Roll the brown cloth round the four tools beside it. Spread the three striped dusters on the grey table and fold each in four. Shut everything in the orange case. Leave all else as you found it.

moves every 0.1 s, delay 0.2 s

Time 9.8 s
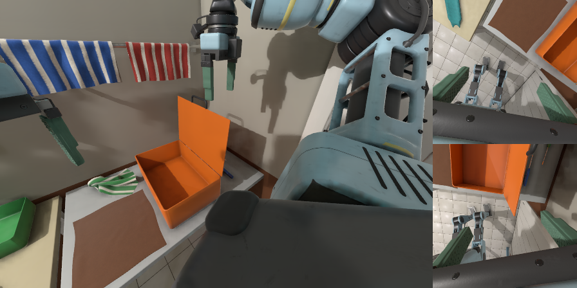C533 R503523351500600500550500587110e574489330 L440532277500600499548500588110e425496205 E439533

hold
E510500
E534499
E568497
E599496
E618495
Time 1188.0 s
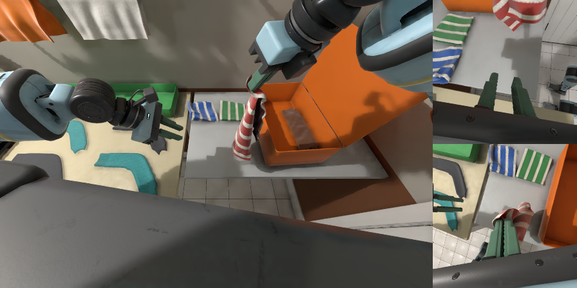C557 R521548321470590532586511549002e601536284 L472589319564575517502520402023e368537279 E509557

hold
hold
hold
hold
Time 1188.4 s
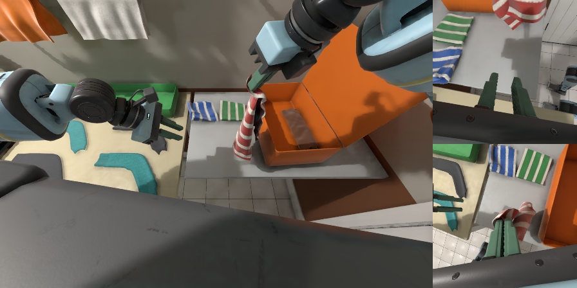C557 R521548321470590532586511549002e601536284 L472589319564575517502520402023e368537279 E509557

hold
hold
hold
hold
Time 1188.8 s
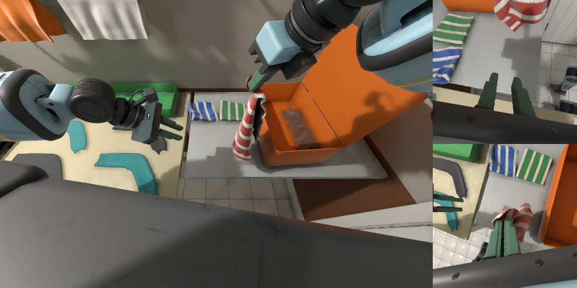C557 R521548321470590532586511549002e601536284 L472589319564575517502520402023e368537279 E509557

hold
hold
hold
hold
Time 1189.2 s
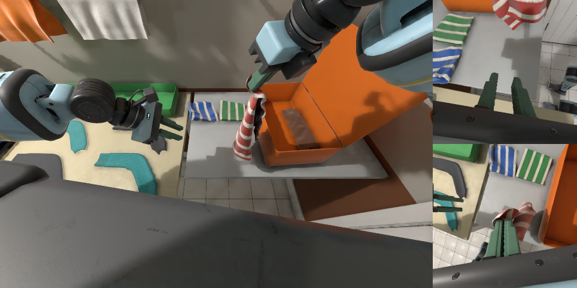C557 R521548321470590532586511549002e601536284 L472589319564575517502520402023e368537279 E509557

hold
hold
hold
hold
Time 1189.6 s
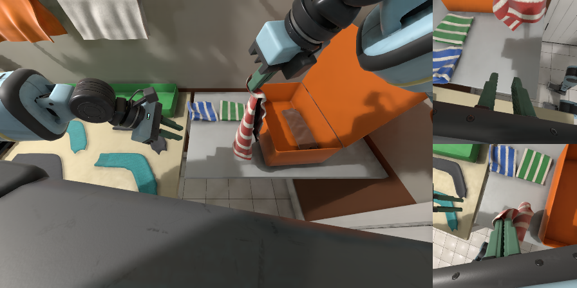C557 R521548321470590532586511549002e601536284 L472589319564575517502520402023e368537279 E509557

hold
hold
hold
hold
hold
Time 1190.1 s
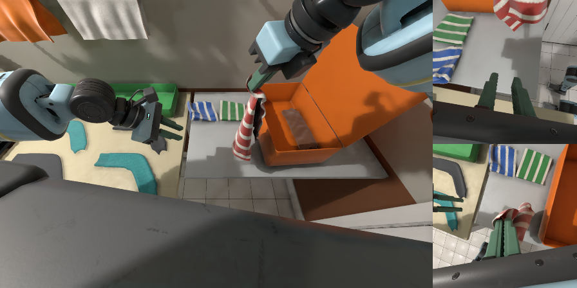C557 R521548321470590532586511549002e601536284 L472589319564575517502520402023e368537279 E509557

hold
R500499500501498499500
R500499500502495498500 L500500500500500499500
R500498501503492497500 L500500500500500498500
R500497501503489495500 L500500501500501497503
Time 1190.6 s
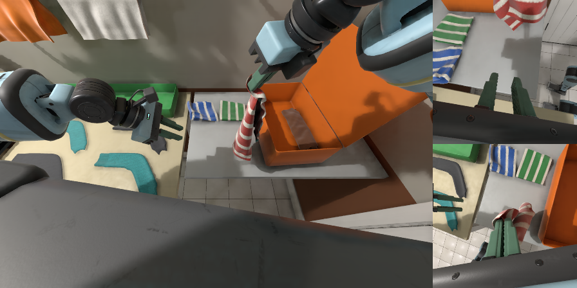C557 R521548321470590532585510551002e601536284 L472589319564575517502520402023e367537278 E509557

R500496501504487494500 L500500501500501497500
R500495501505487494500 L500500501500501497500
R501495501505487495500 L500499500500501497500
R501496501505487494500 L500499501500500497500
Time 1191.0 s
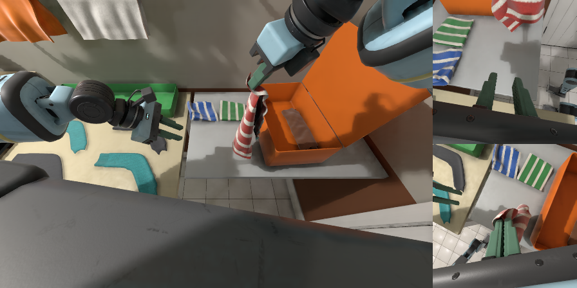C557 R521546322471590532576501565002e600534284 L472589319568572516502520402026e367538277 E509557

R501496501505486494500 L500500501500500496500
R500496501505486494500 L500500501500501496500
R500496501504487494500 L500500501500501497500
R500496501504487494500 L500500501501501497500
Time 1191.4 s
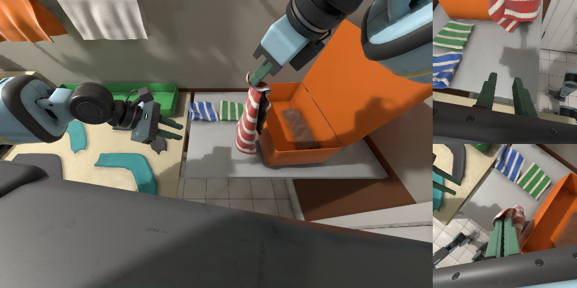C557 R521544322472590534561489579002e600532284 L472589320571568515502520402026e366539276 E509557

R500496501505486494500 L500500500500501497500
R500496501505486494500 L500500500500500497503
R500496501505486495500 L501499501500500497500
R500496501505486495500 L501500500500501496500
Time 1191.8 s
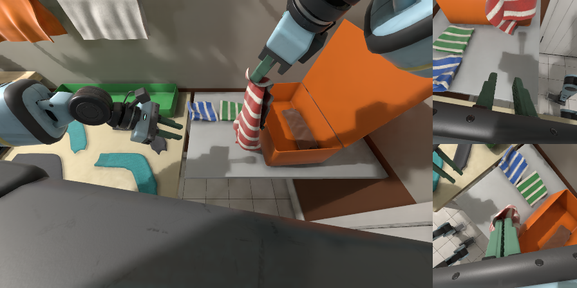C557 R521543323474590535542479588002e600531285 L472589320574565515502520402026e365539275 E509557

R501495501505487494500 L500500501500501496500
R501495501505487494500 L499500501500501497500
R500496501505486494500 L500499501500500497500
R500496502505486494500 L500499500500500497500
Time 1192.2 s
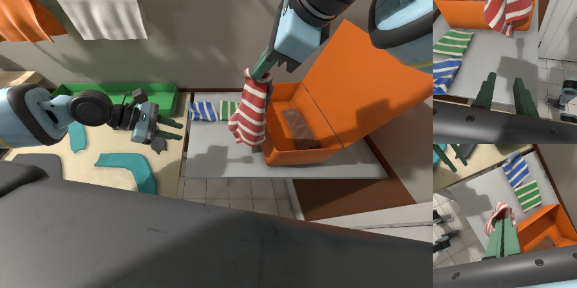C557 R521541323474590536522469593002e599529285 L472589320578561514502520402029e365540274 E509557

R500496502505486494500 L500500500500501497500
R500496501504487494500 L500500501500501496500
R501496501504487494500 L500500501500501496500
R501496502505487493500 L500500500499501497503
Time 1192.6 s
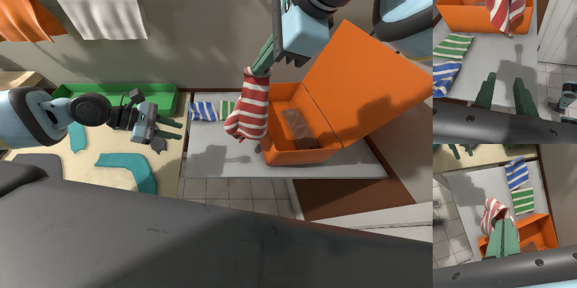C557 R521539324474589537499461592002e599528285 L472588320581557513502520402029e364541273 E509557

R501495502505487493500 L501499500499500497500
R500495501505487493500 L501499501500500496500
R500496501505487493500 L500500501500501496500
R501496502505487493500 L500500500499501497500
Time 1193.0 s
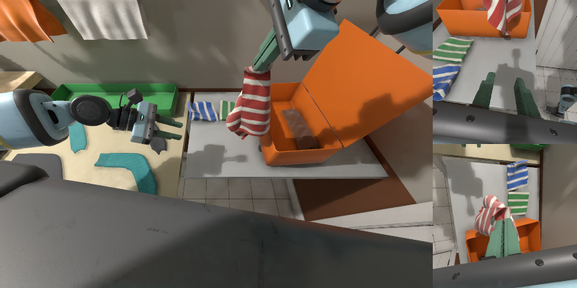C557 R522537325476589539477456587002e599526285 L472588321584553512503519402032e364543272 E509557

R501496502505487493500 L501500500499501497500
R501496502505487493500 L501499501499500496500
R501496502504487493500 L500500500499500496500
R501495502504487493500 L500499501500501496503
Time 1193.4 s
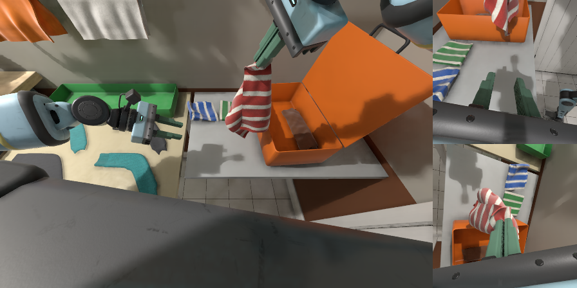C557 R522536325478589541456453577002e598524284 L473588321586549511502518402032e364544272 E509557

R500495502505487493500 L500500501500501497500
R500496502505486493500 L500500500499501497500
R501496502505487493500e502495498 L500500500499500496500
R501496502505487493500e502495498 L500499501500500496500
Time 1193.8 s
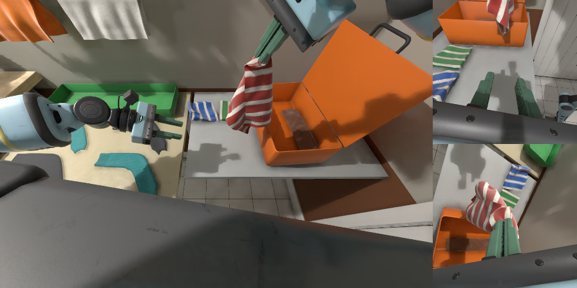C557 R522534326479588543437454563002e598523284 L472588321589545510502517401035e364546271 E509557

R500495501505487493500e502495498 L500499501500501497500
R500496502504487494500 L500500500499501497500
R500496502504487494500 L501500500499501496500
R501496502504488494500
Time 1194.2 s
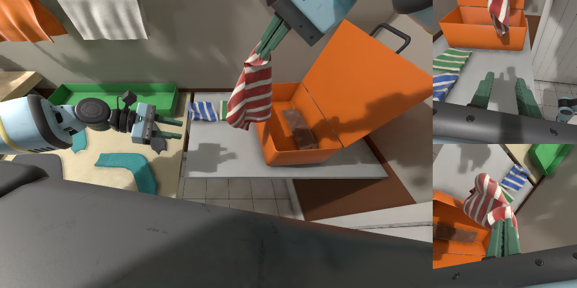C557 R522532327479587545422458546002e598520284 L472588322591540509502516401035e364547271 E509557

R501497501504492495500 L500500500500500498500
R500498500502495497500 L500499500500500498500
R500499500501497499500
hold
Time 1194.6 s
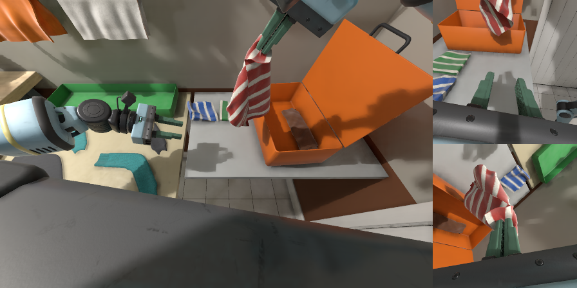C557 R523530328479586547413462531002e599520283 L473588321593536508502515401035e364548271 E509557

hold
hold
hold
hold
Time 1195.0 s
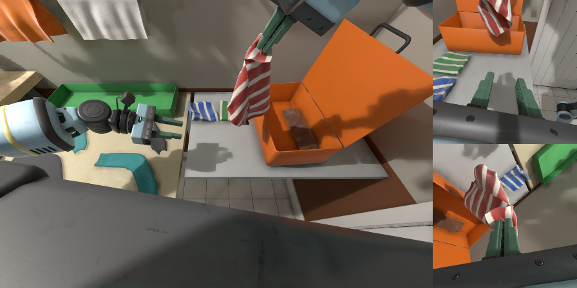C557 R523530328479586547412462529002e599520283 L473588322593536508502515401035e364548271 E509557

hold
hold
hold
hold
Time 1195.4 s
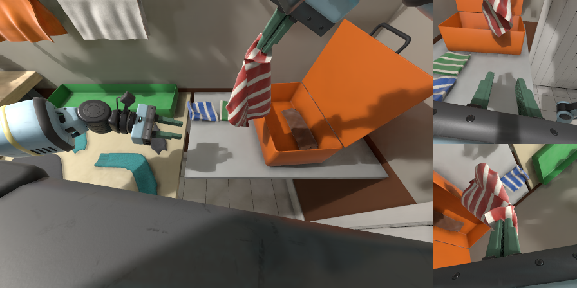C557 R523530328479586547412462529002e599520283 L473588321593536508502515401035e364548271 E509557

hold
hold
hold
hold
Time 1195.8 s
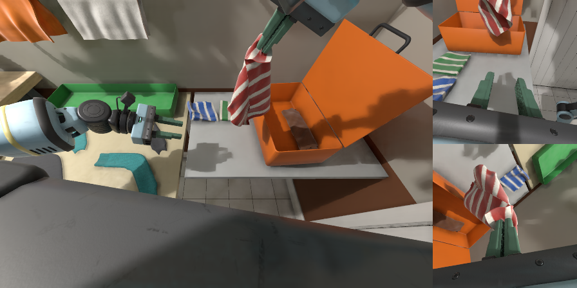C557 R523530328479586547412462529002e599520283 L473588321593536508502515401035e364548271 E509557

hold
hold
hold
hold
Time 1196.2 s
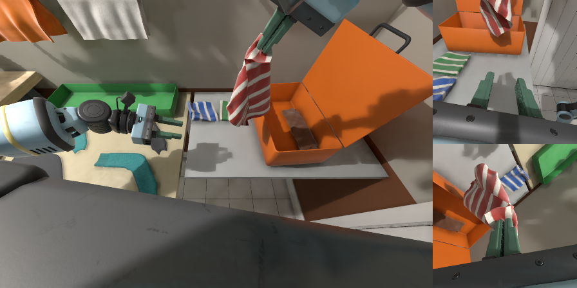C557 R523530328479586547412462529002e599520283 L473588321593536508502515401035e364548271 E509557

hold
hold
hold
hold
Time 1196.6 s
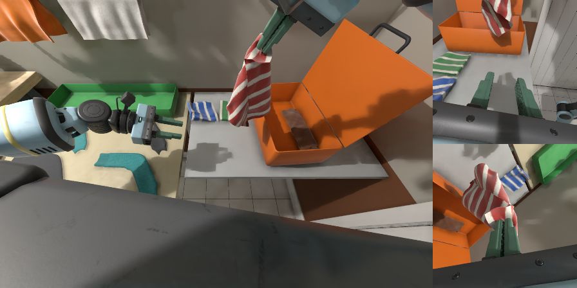C557 R523530328479586547412462529002e599520283 L473588321593536508502515401035e364548271 E509557

hold
hold
hold
R500500499500499500500 L500499501
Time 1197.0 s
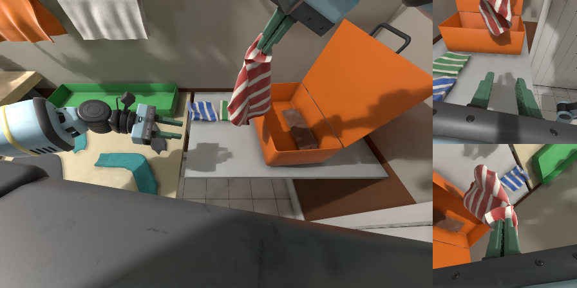C557 R523530328479586547412462529002e599520283 L473588321593536508502515401035e364548271 E509557

R499500499 L500499501499501500500
R499500499500497500500 L500498501499502500500
R499500498500496499500 L500497501500503501500
R499500498500495500500 L500496502500504501500
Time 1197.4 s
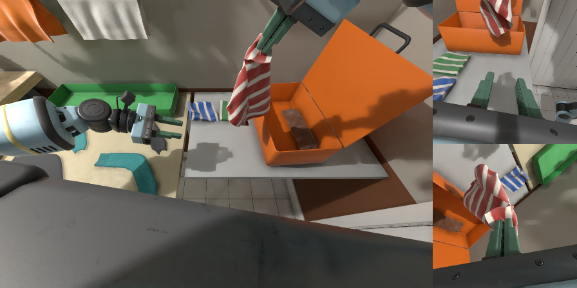C557 R522530327478586546411462527002e599520283 L473587322593536506501514401035e364549271 E509557

R498500497500494500500 L500495503499504501503
R498500497500494500500 L500494503499505501500
R497500496500493500500 L500493503499505501500
R497500496500492500500 L500493503499506500500e504496508
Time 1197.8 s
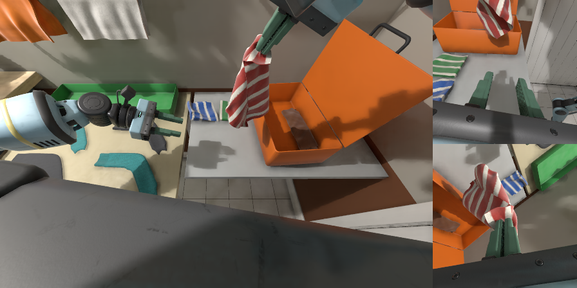C557 R522530326475586544409463520002e600521283 L473585323593537500494514401038e365548274 E509557

R498500496500492500500 L500493502499506500500
R498500496500492500500 L500493503499506501500
R498500496500492500500 L500494503499505501500
R498500496500492500500 L500494503499505501500
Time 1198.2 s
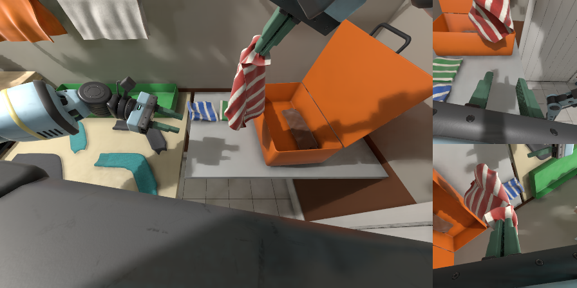C557 R521530324470586541408463509002e600522283 L472582324592538491486512402038e367547277 E509557

R497500495500493500500 L499493503499506501500
R497500495500493500500 L500493503499506501500
R498500496500492500500 L500493503499506501500
R498500496500492501500 L500493503499506501500
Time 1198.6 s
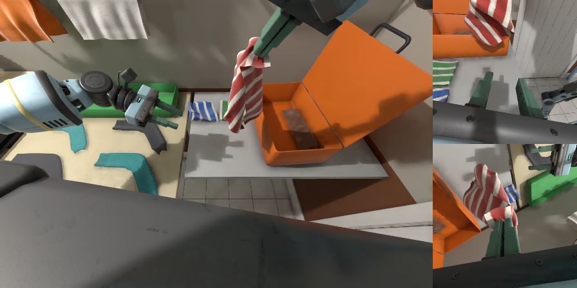C557 R519530322465586538407463499002e601524283 L472579325590539483477510403038e370547280 E509557

R498500496499492501500 L500493503499506501500
R498500496500492500500 L500493503499506501500
R498500496500492500500 L500493503499505501500
R497500495500492500500 L501493502499505501500
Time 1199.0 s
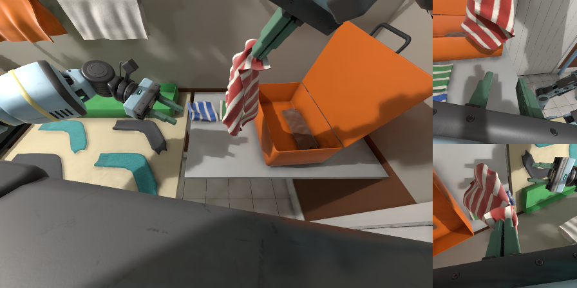C557 R519530321461586533408462488002e601525283 L472576327588540474468508405038e373546284 E509557

R498500495500492500500 L503493500500506501503
R498500496500492500500 L504494500500506501500
R498500496500493500500 L505494499499506501500
R497500496500493500500 L506493499499506501500
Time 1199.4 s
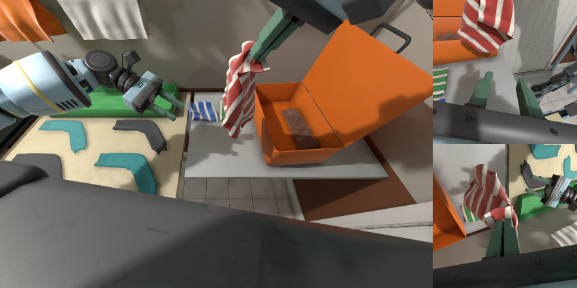C557 R518530319457586528410462477002e601527283 L473573327585541467460507408041e376546288 E509557

R497500495500492500500 L507492498500506501500
R497500495500492500500 L508492498500505501500
R497500496500492500500 L509492497499506501500
R498500496500492500500e500499500 L508493497499506501500e510495509
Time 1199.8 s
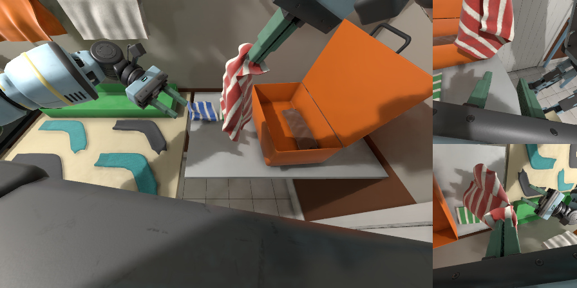C557 R516530317454586523413463467002e600528284 L476570326581542459453506412041e380545292 E509557

R498500496500492500500 L508493497500506501500e510493509
R498500496500492500500 L508493497500506502500
R497501495499492500500 L508493497500506502500
R497500496500493500500 L508493498499505501500
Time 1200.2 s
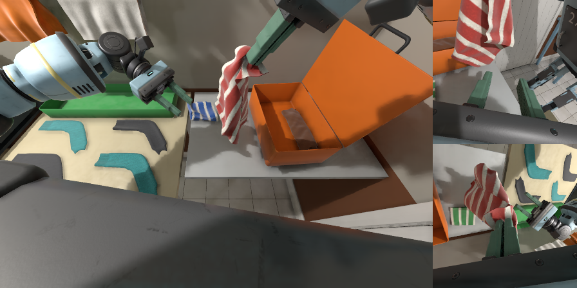C557 R515530315452586517418463457002e600528284 L480567325576543452445504417041e385543297 E509557

R497500496500493500500 L508492498499505501503
R498500495500492500500 L509492497500506501500
R498500495500492500500 L508493497500506501500
R498500496500492500500 L508493497500506501500
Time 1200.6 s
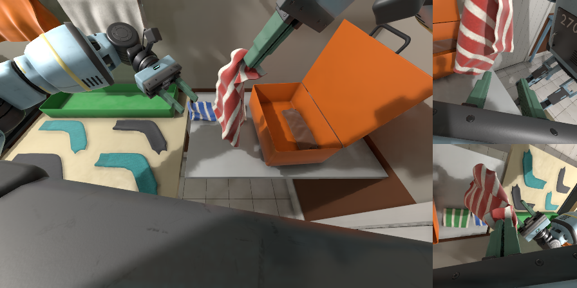C557 R514530313451586512423463448002e599529285 L483564324571544445438502422044e390542300 E509557

R498500496500492500500 L508492498500506501500
R498500496500493500500 L507493498499505501500
R498500496500494500500 L507494498499504501500
R498500497500495500500 L505496498500504501500
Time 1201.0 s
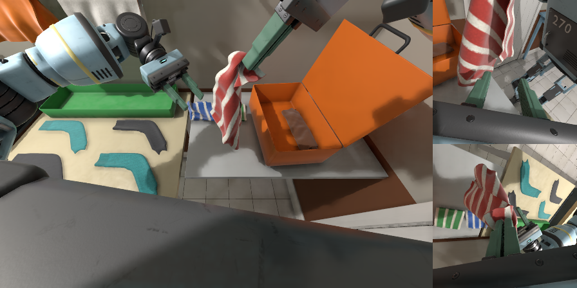C557 R513530311450586506429463440002e598530286 L487561323565545439431501427044e395540304 E509557

R499500498500496501500 L504496499500503500500
R500500498500497501500 L503497499500502500500e506505503
R500500499500498500500 L502498499
hold
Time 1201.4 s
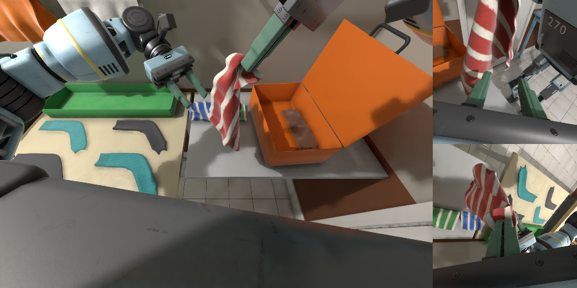C557 R513530310449586503433462436002e597531286 L488559323562545436428500430044e399540306 E509557

hold
hold
hold
hold
